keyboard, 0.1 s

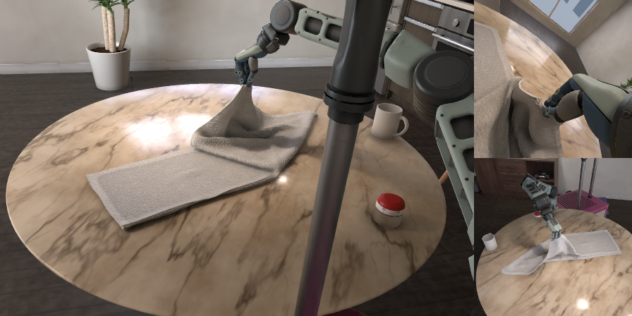R 43 402 1122, -1 100 1, -92 -1 38, 0, tips 13 28 105, 18 41 105, 6 40 104, -11 39 102, -24 40 92. Camera 1337, 3 50 87, 100 -5 0

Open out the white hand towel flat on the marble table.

> d20 r12 s3
